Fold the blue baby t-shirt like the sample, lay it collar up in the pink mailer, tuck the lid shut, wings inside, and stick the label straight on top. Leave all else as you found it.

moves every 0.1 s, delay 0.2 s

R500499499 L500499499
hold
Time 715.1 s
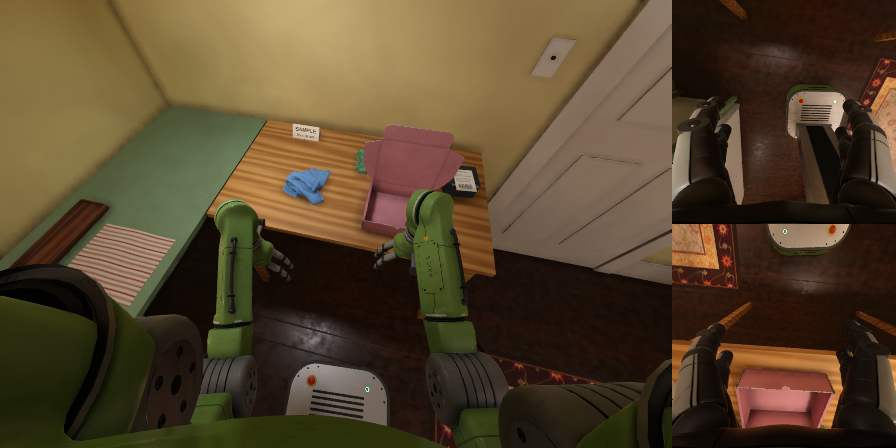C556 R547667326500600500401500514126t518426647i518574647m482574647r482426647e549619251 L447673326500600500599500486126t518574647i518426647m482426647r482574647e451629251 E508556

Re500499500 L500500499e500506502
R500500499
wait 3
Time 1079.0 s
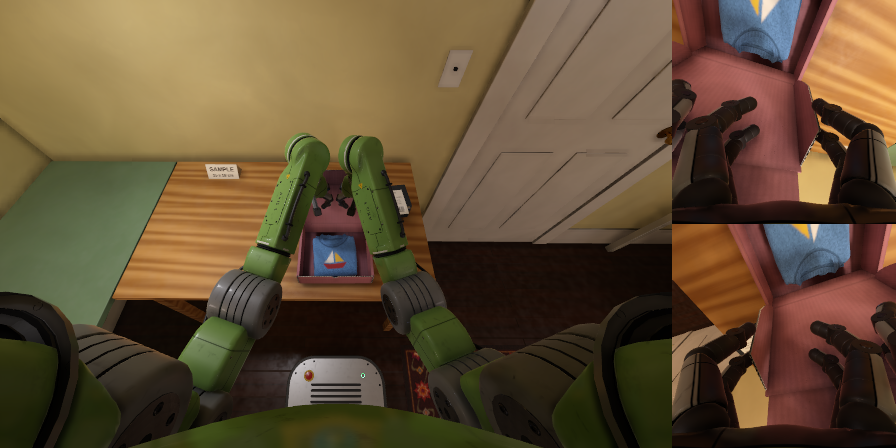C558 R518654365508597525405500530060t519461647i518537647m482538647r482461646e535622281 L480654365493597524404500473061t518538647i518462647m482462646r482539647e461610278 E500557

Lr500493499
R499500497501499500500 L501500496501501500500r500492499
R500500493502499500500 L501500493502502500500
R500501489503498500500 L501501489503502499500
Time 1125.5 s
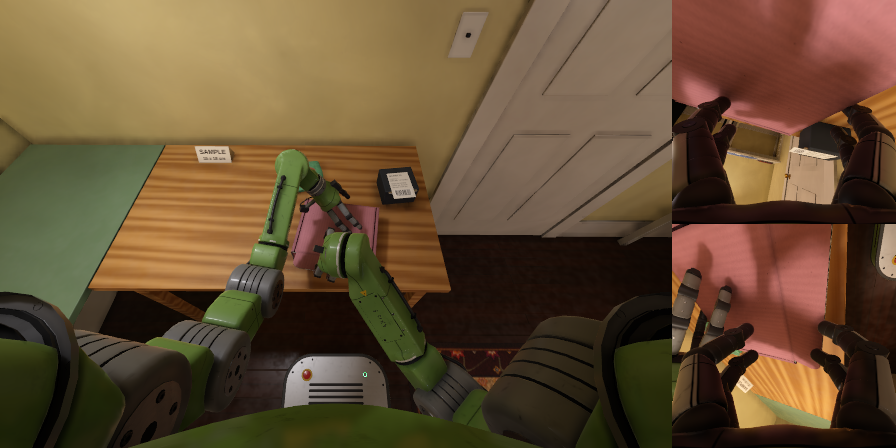C558 R495658325483588544471538412071t518459647i518546647m482541646r482459647e548635242 L509666364558581499479516596123t518571645i518432646m482432647r482568646e458628290 E500557

R502505503i500480498 Lt501489503
R501506503i500479498 Lt501487503
R501506503i500478498 Lt501486503
R501507503i500477498 Lt501485504
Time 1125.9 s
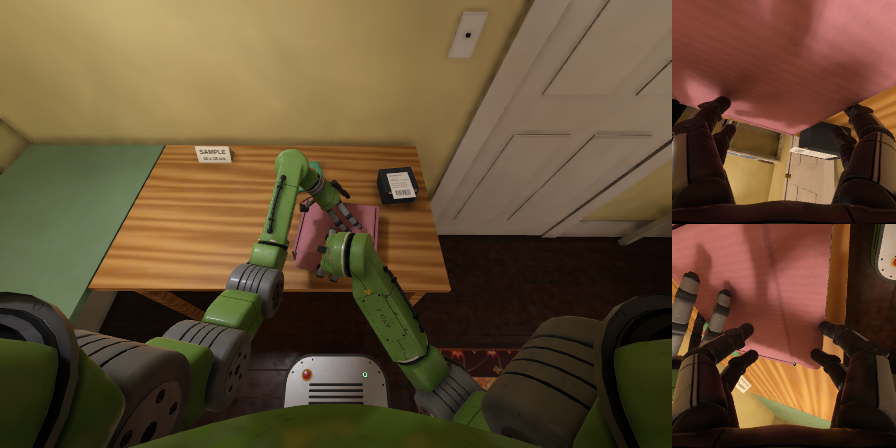C558 R495660325482588543472538412072t518459647i518547647m482541646r482459647e549636241 L509666364558581499479516596124t518572645i518432646m482432647r482568646e458628290 E500557

R501507503i500475497 Lt501485504
R501506503504500499500i500474497 Lt501484504
R501506503506500499500i500473497
R501505503506501499500i500472497 Lt501483504
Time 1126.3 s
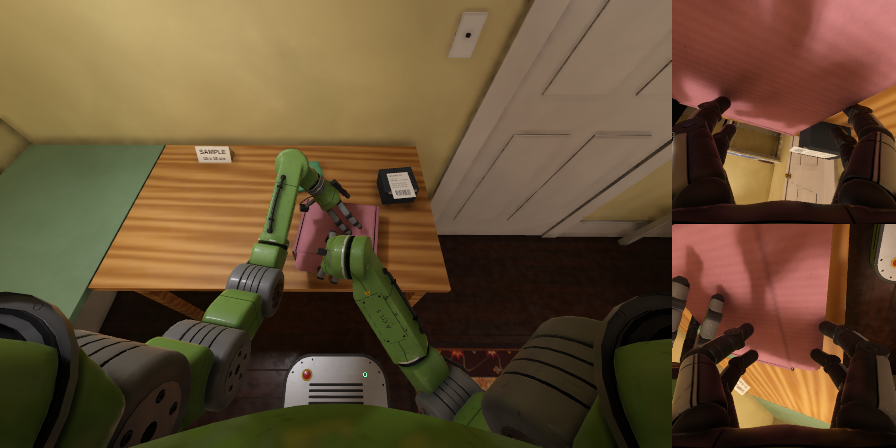C558 R495663325482588544472538412072t518459647i518547647m482541646r482459647e550636240 L509666364558581499479516597123t518571646i518432646m482432647r482568646e458628290 E500557

R501505504506501499500i500471496
R501504505507501499500i500471496 Lt501482503
R501504505508501499500i500470496 L500501496498499500500
R501503505508501499500i500469495 Lt501481503
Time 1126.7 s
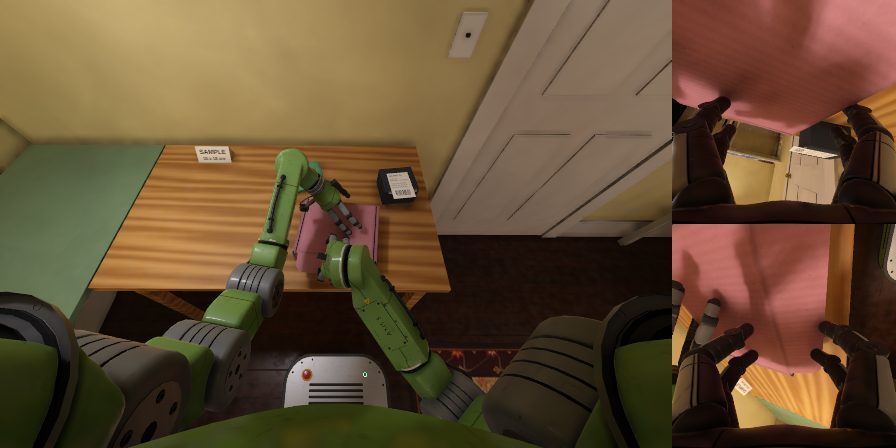C558 R496666325484586549472543414071t518459647i518546647m482541646r482459647e551637238 L509665364558581499479515597123t518571646i518432646m482432647r482568646e458628290 E500557

R501502506508502499500i500468495 L500501496497498500500
R501500506509502499500i500467494 Lt501482504
R501502504508501498500i500477495 L500500496497498500500
R502503505508501498500i500488498
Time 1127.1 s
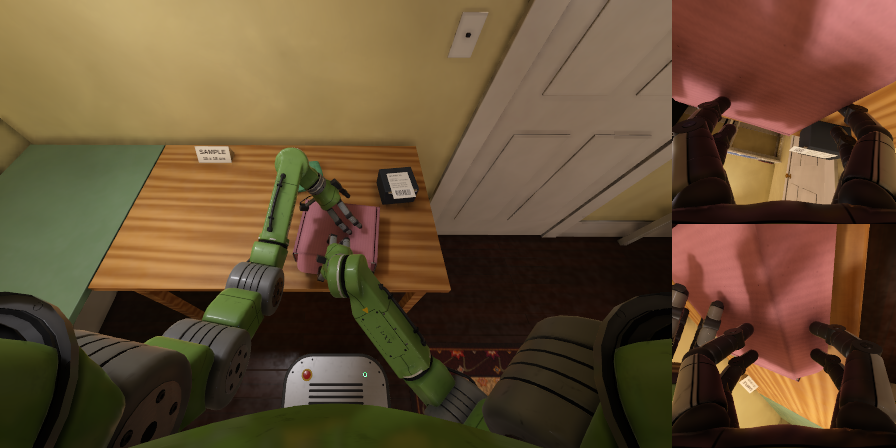C558 R496667327486581556470551419052t518459647i518527644m482541646r482459647e553638236 L509665364558581498479517596117t518565647i518432646m482432647r482568646e458628291 E500557

R502502506508502499500i500493501 L500501498497498500500t501486503
R502502506507501499500i500498503 L501501498497498500500
R502503506505500499500i500503504 L501501497497499500500
R502503506504500499500i500507506 Lt501485502
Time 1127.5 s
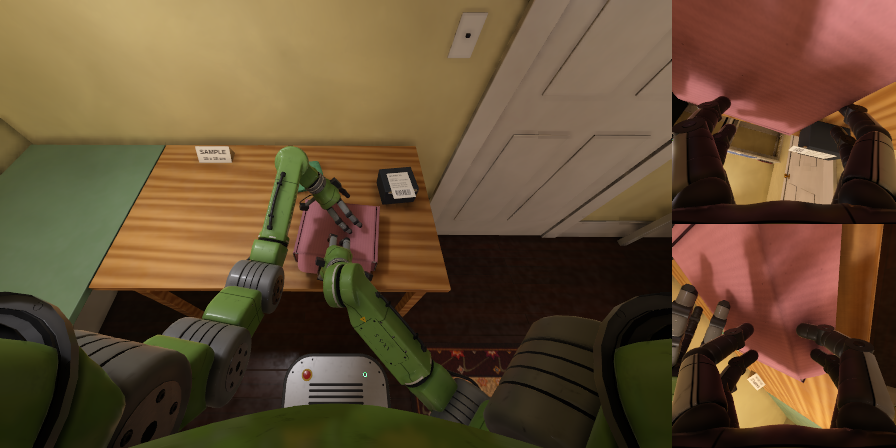C558 R496666328489577563469558425047t518459647i518521641m482541646r482459647e555639236 L509665365558581497478519596119t518568647i518432646m482432647r482568646e458627293 E500557

Ri500510507
Ri500513507
Ri500516507
Ri500519507
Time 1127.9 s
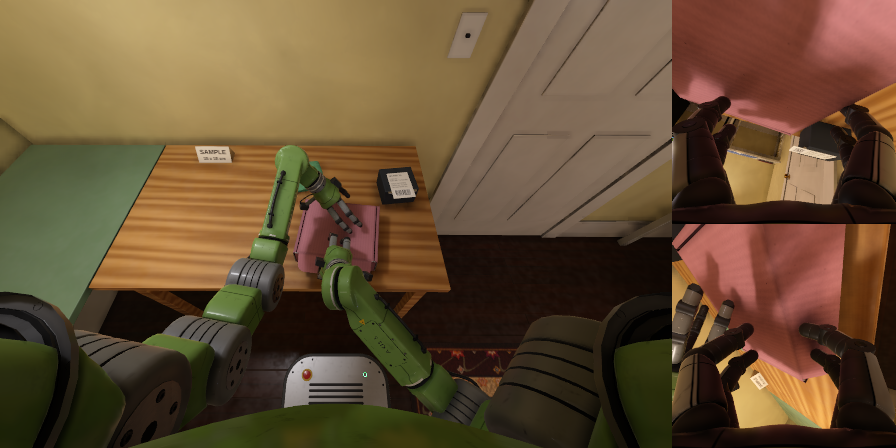C557 R497665329490575565469559426050t518459647i518525643m482541646r482459647e555639236 L509665365558581496479520596120t518568646i518432646m482432647r482568646e458627293 E500557

R500506503i500522506
R500504502i500525506
R499502500i500528504 Lt502485503
R499500498i500529503
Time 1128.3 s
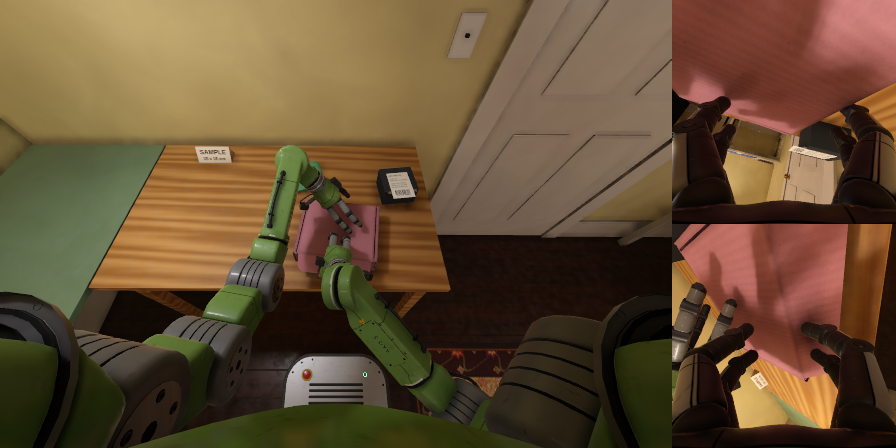C558 R497664329490575565469560426053t518459647i518528645m482541646r482459647e555639236 L509665365558581497479519596119t518567646i518432646m482432647r482568646e458627293 E500557

R499498496i500528501
R499496494499500499500i500522499 Lt501488502
R499494493498499498500i500513498 L500500497
R498493493497499497500i500505499 L500499498499499500500t500496501
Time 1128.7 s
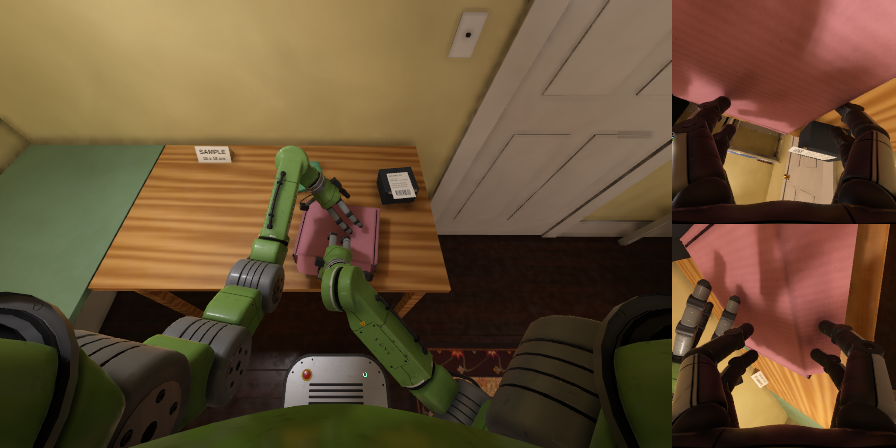C558 R496662326491576564470559425080t518459647i518555648m482541646r482459647e555638235 L509665364558581496478520596110t520558649i518432646m482432647r482568646e458627292 E500557

R498494494496499497500i500499499 Lt500500501
R499495496497499498500i500494500 Lt500504500
R500496497i500491500 Lt499505499
R500498498i500488500 Lt499509498
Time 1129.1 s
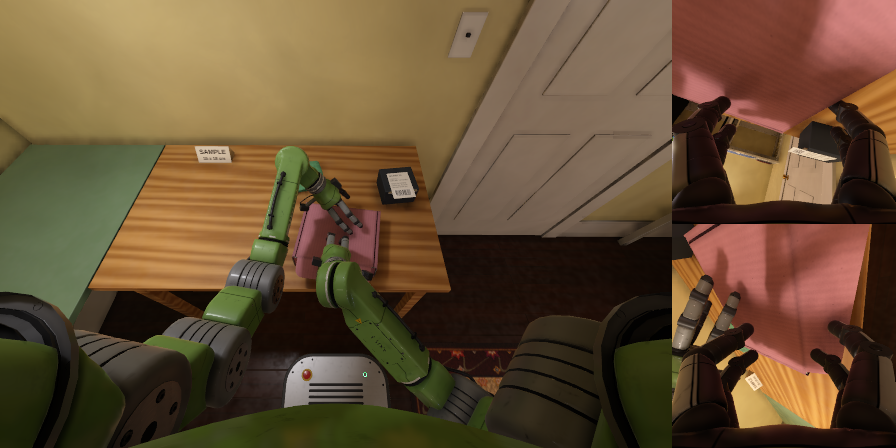C558 R496660324492580560473556422079t518459646i518554647m482541646r482459647e553637237 L509665364558581496477521595110t520559649i518432646m482432647r482568646e458627292 E500557

Ri500489499 Lt499508498
Ri500492499
Rt500502500i500500499m500498500r500502500 L500500499t500503499
R499499498499500499500t500505500i500497500m500495500r500505500 L500500498
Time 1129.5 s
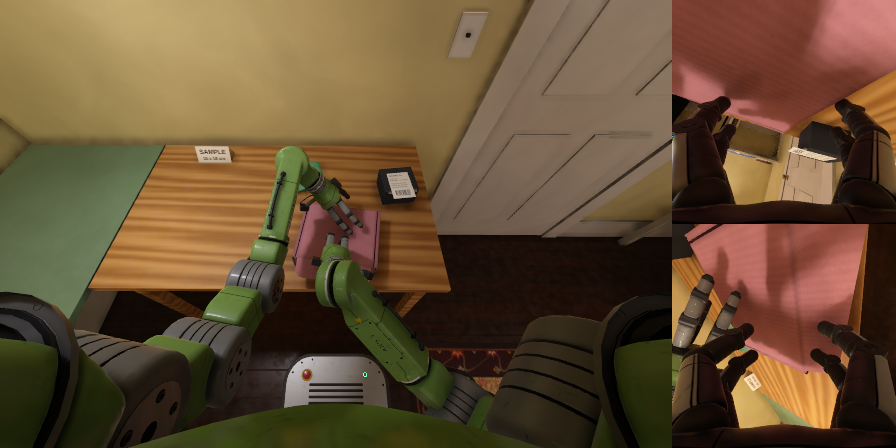C558 R496659324492580560473556422067t518459646i518542646m482541646r482459647e553637237 L509665364558581496477521595119t519567647i518432646m482432647r482568646e458627292 E500557

R499499497498500499500i500495500 L500500496
R498499495498500499500t500505500m500495500r500505500 L501500494
R498498493497500498500t500505500i500495500m500495500r500505500 L501500492501500500500
R498498493496499498500t500505500i500495500m500495500r500505500 L501499494
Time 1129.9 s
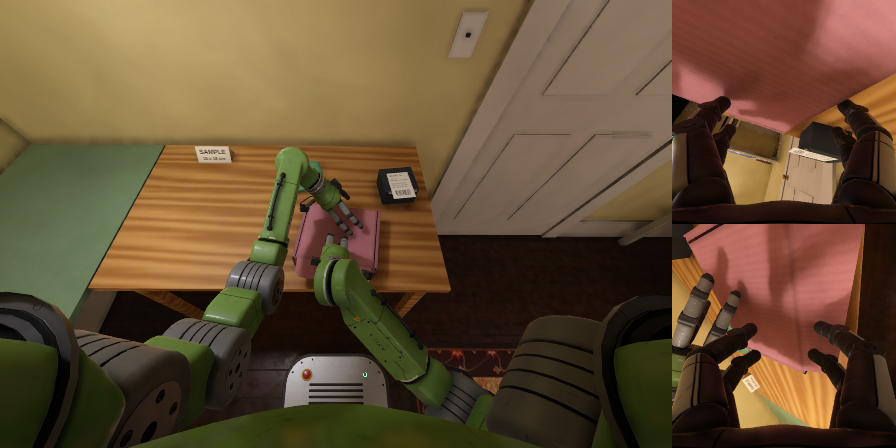C558 R495659323494581558474554420058t518465647i518538646m482536647r482464647e552637238 L510666362558581496477521595120t519568647i518432646m482432647r482568646e458628291 E500557

R498499493497499498500t500505500i500495500m500495500r500505500 L501499496501500500500
R498499493497500498500t500505500i500495500m500495500r500505500 L500500498
R498500492497500498500t500505500i500495500m500495500r500505500
R499499492498500498500t500505500i500495500m500495500r500505500
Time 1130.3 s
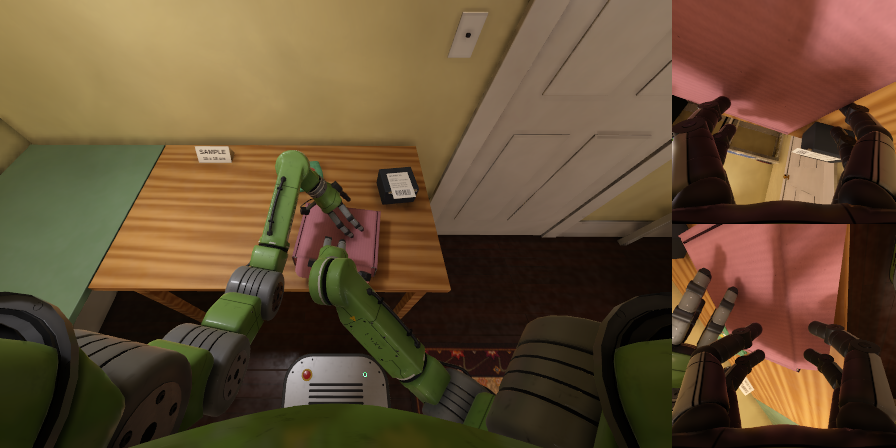C558 R495659320495584554476551418048t518470647i518534646m482531647r482469647e551636240 L510665361558581497477519595120t519569647i518432646m482432647r482568646e458629289 E500557

R499500492498499498500t500505500i500495500m500495500r500505500 L500499499501501500500
R499500493497499499500t500505500i500495500m500495500r500505500
R499499493497500499500t500505500i500495500m500495500r500505500 L500500498
R499499493498500499500t500505500i500495500m500495500r500505500
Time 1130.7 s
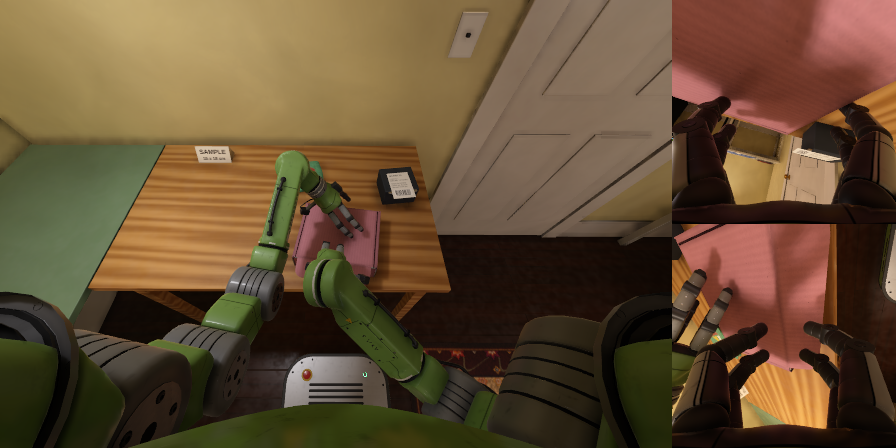C558 R494659317497586551478549416036t518476647i518528647m482525647r482475647e551635240 L510665361558581497478519596120t519568647i518432646m482432647r482568646e458629289 E500557

R499500493498500498500t500505500i500495500m500495500r500505500
R499501493497500498500t500505500i500495500m500495500r500505500
R499503494497499499500t500505500i500495500m500495500r500505500 L500500499501500500500
R499504495498499499500t500505500i500495500m500495500r500505500 Lt500499500
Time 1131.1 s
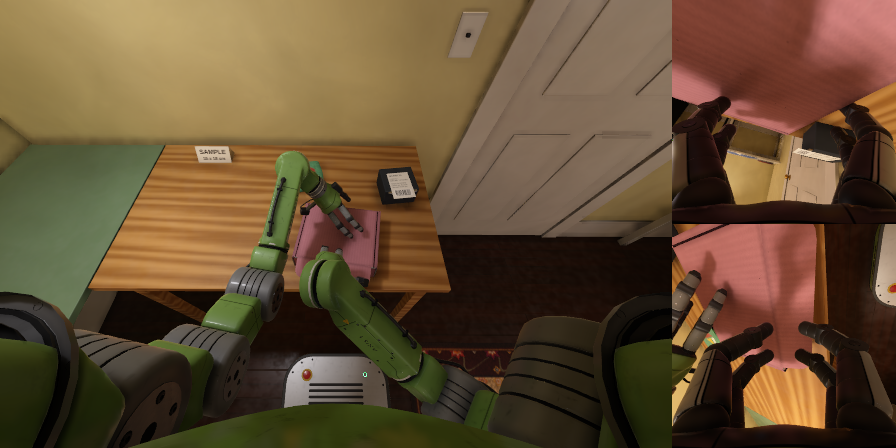C558 R494659314499588547479546414024t518482647i518523646m482519647r482480647e550634241 L510666361558581497478519596120t519568647i518432646m482432647r482568646e458629288 E500557

R499505494498500499500t500505500i500495500m500495500r500505500
R499506495498500499500t500505500i500495500m500495500r500505500
R500507497498500498500t500505500i500495500m500495500r500505500 L500500499501500500500
R500506498t500505500i500495500m500495500r500505500
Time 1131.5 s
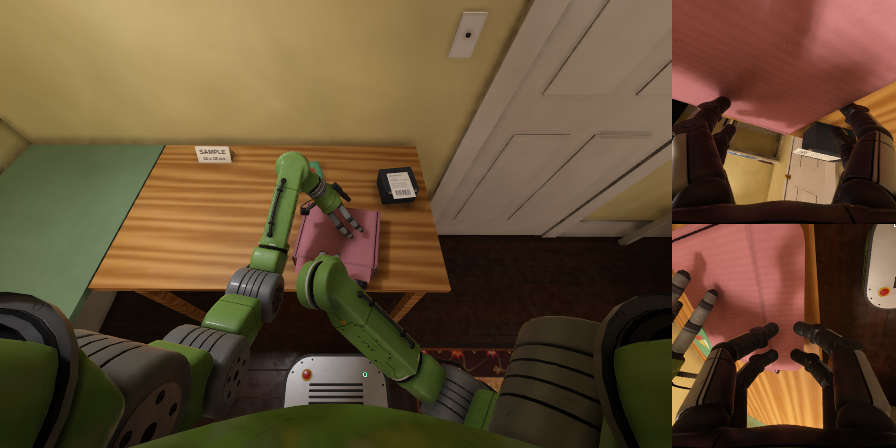C558 R493661313500590544480544412012t518489647i518517647m482514647r482486647e550634241 L510666361558581498478518596120t519568647i518432646m482432647r482568646e458629288 E500557

R500505498t500505500i500495500m500495500r500505500
R500506499t500504500i500495500m500495500r500505500
R500506500i500495500m500495500r500506500
R500506500i500495500m500496500
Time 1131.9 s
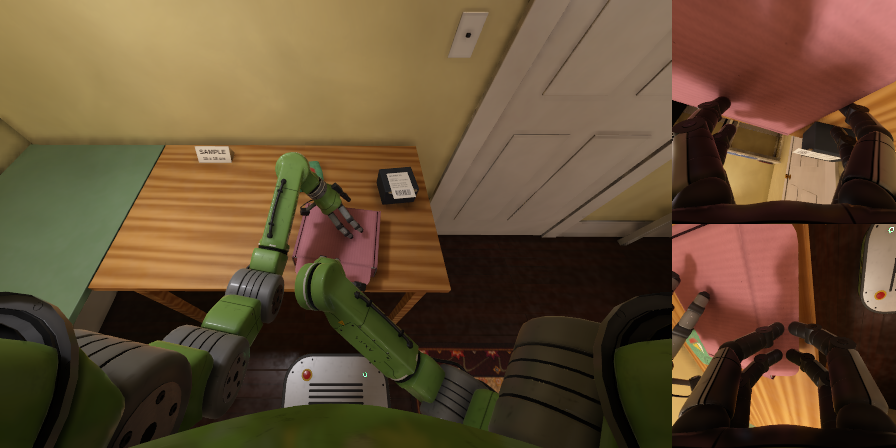C558 R494664312501590544481543412001t518495647i518511647m482508647r482492647e550634241 L510666361558582499478517596120t519568647i518432646m482432647r482568646e458629288 E500557

R500507500i500495500
R500505500t500502499i500498499m500496498r500504498
R500503501t500510495i500486493m500484492r500516492
R500502500t500508496i500489495m500487494r500513494
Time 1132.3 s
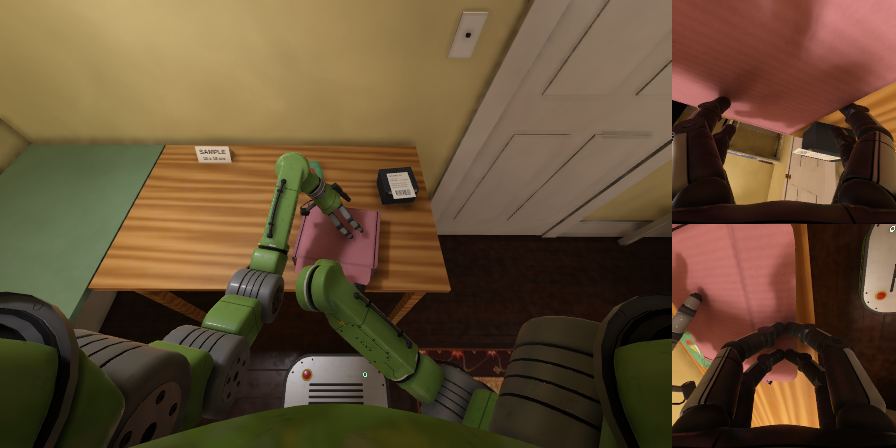C558 R493667313501590544481543412000t518495647i518508647m482507647r482494647e550635240 L510666361558582499478517596120t519568647i518432646m482432647r482568646e458629288 E500557

Rt500504498i500495498m500493497r500507497
Rt500503499
Ri500496498m500494497r500506497
hold
R500501499m500494497
R500502500r500506497 L500500498501500500500
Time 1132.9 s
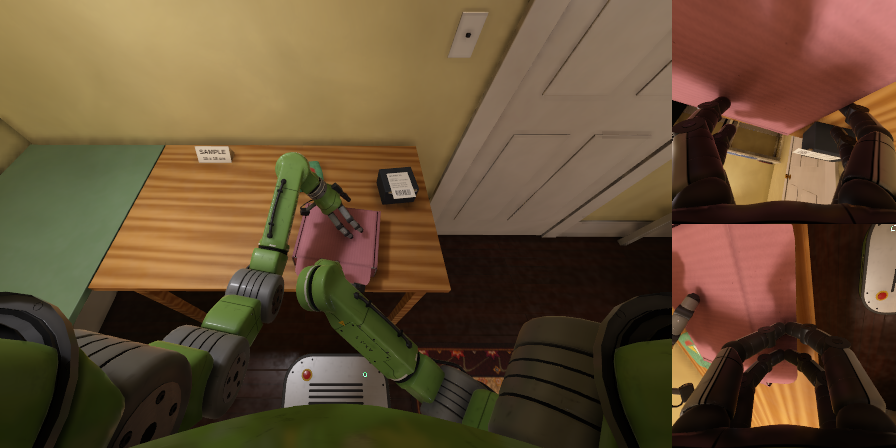C558 R493668313501590544481543412000t518496646i518508646m482506647r482494647e550635240 L510666361558582499478517596120t519568647i518432646m482432647r482568646e458629288 E500557

R500503500t500503498
R500504500501500500500m500495497 L500500499501500500500
R500505500504500499500r500505497 L500499499
R500506500506500499500t500503499m500495498
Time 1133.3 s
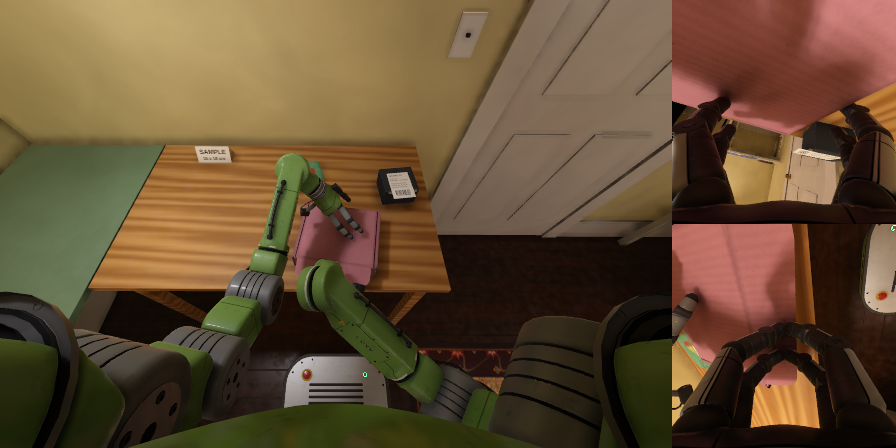C558 R493669313501590544481543412000t518496646i518508646m482506647r482494647e551636240 L510666361558581500478516596120t519568646i518432646m482432647r482568646e458630287 E500557

R500506499507500499500m500495498r500505498
R501505499507500499500t500502499i500496499
R501505500506501499500t500505497i500493497m500491496r500509496
R500505500506501499500t500516491i500478488m500476487r500524487 L500499500499500500500
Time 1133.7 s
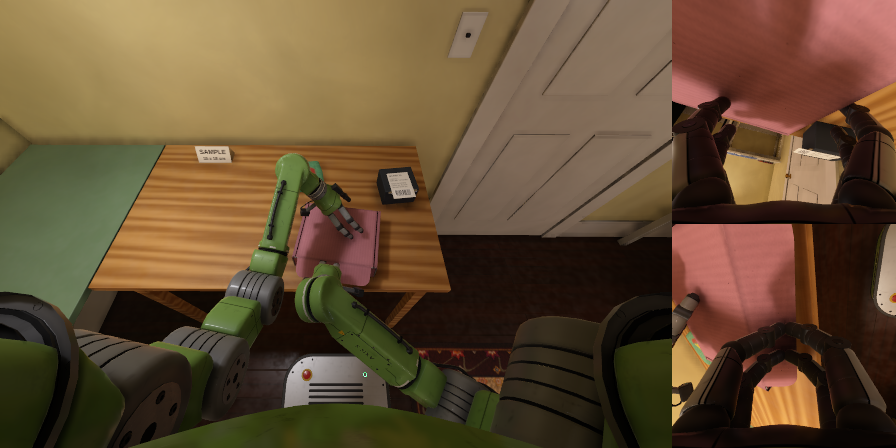C558 R494671314503585553482553417000t518495646i518508646m482507646r482494646e553637239 L510666361558581500478516596120t519568646i518432646m482432647r482568646e458630287 E500557

R500504500507500499500t500525484i500466477m500464475r500536475
R501504501507500499500t500527482i500463474m500462471r500538471
R501504501506501499500t500526483m500462472
R500504501506501500500i500464475r500538472
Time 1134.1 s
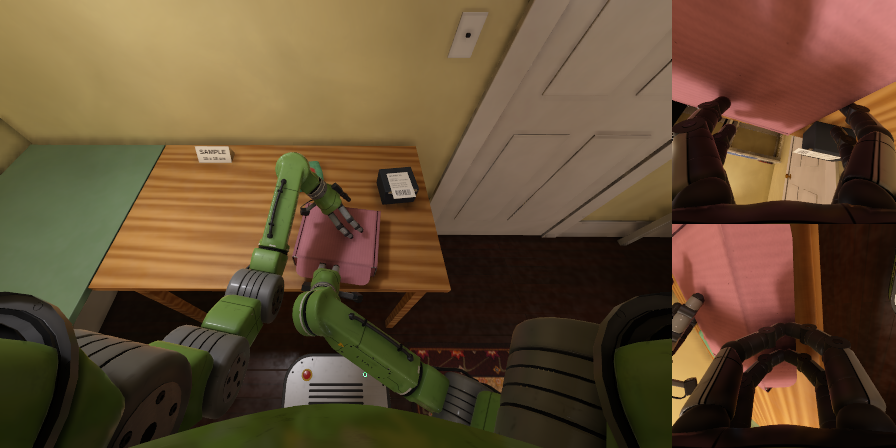C558 R494673314505579561482561423000t518497645i518506645m482505646r482496646e556638238 L510666361558582499478517596120t519569646i518432646m482432647r482568646e458630288 E500557

R500505501507500499500 L500499499499500500500
R501505501507500499500
R501505502506500499500
R501505503506500499500 L500499499499499500500t499498501
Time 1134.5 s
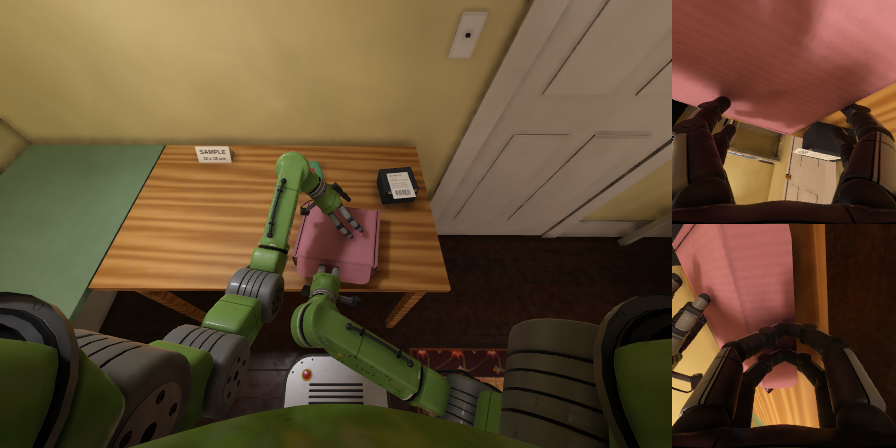C558 R494674315507573568482568429000t518497645i518506645m482505646r482496646e557639238 L510666361558582498479517596121t519569646i518432646m482432647r482568646e458629289 E500557

R500504502507500499500 L500499499
R501504503507500499500 Lt500497501
R501504504506500500500 L500499500499500500500t500496501
R501504504506500500500 Lt501495502
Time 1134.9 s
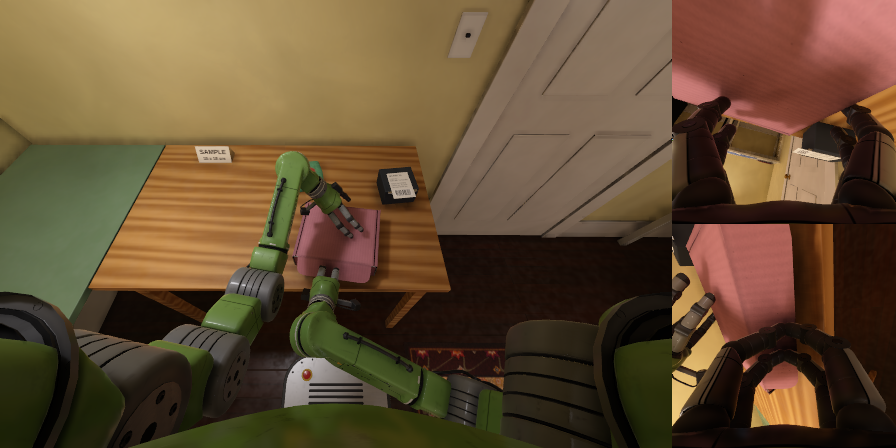C558 R494674316509566575483575436000t518497645i518507645m482505646r482496646e559640238 L510666361558581498478518596122t518570646i518432646m482432647r482568646e458629289 E500557

R501503504506500499500 L500499500498499500500
R501502505506500499500 L500499499498499500500t501494502
R501501505505500500500 L500499499497499500500
R501499505504500500500 L500499499497499500500t501492502
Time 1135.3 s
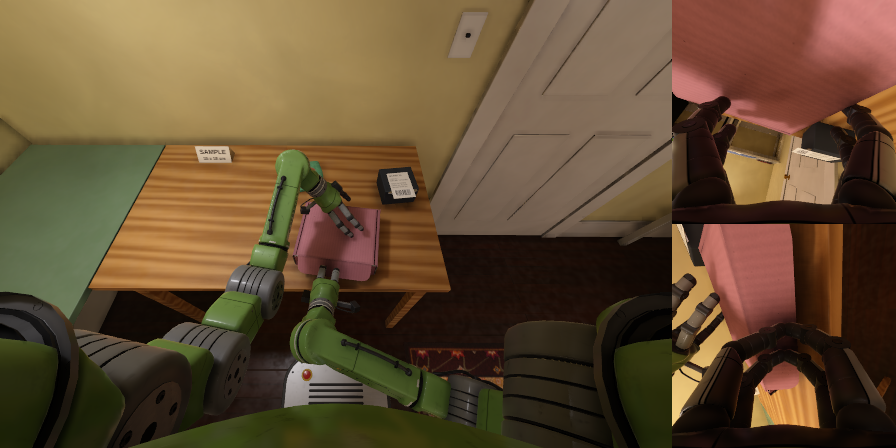C558 R494675317510559580484580443000t518498645i518507645m482505646r482496646e559640238 L510665362558581496478520595123t518571646i518432646m482432647r482568646e458628290 E500557

R501497505 L500499499497499500500
R501497504502500500500 L501499498t501491502
R501498503 L501499498498499500500t501490502
L500500498t501489502
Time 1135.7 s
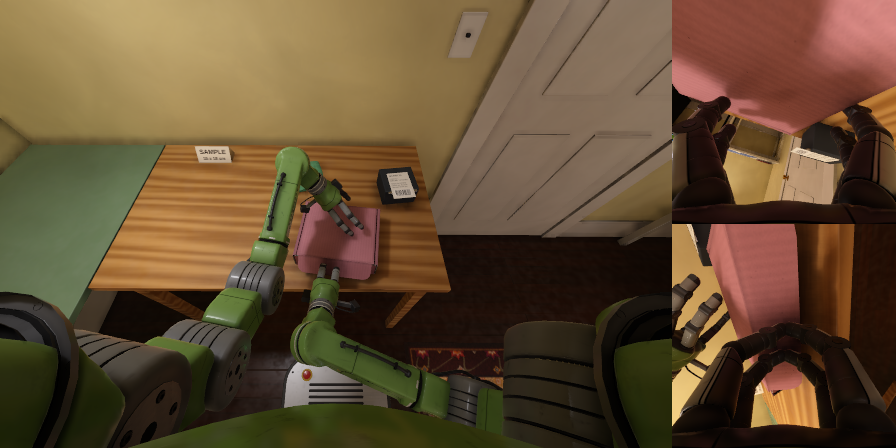C558 R495674319510556582484583446000t518498645i518507645m482505646r482496646e559640238 L510664362558581494477523595123t518571646i518432646m482432647r482568646e459627291 E500557

hold
L500501497t501489502
Lt501489503
R500501502
R500502502 L500501497499499500500t501488503
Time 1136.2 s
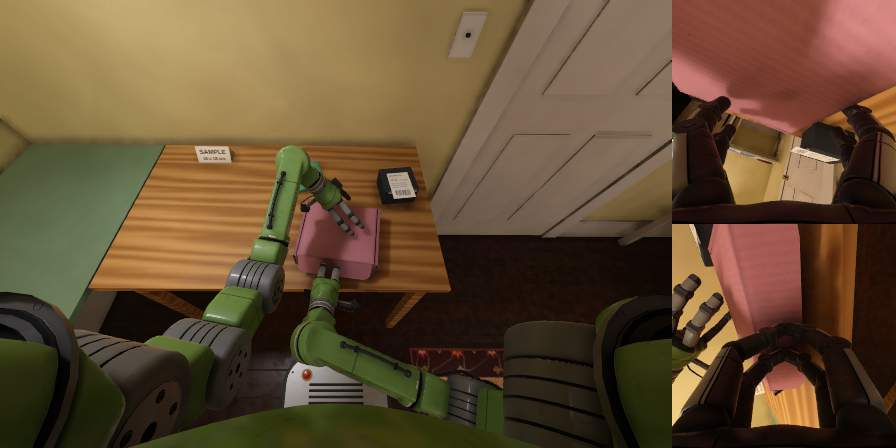C558 R495674319510556582484583446000t518498645i518507645m482505646r482496646e559640238 L510664362558581494477524594122t518570646i518432646m482432647r482568646e459627292 E500557

R500503502500498500500
R501504502 Lt501487503
R501504503 L500502497498499500500
R501504504500499500500
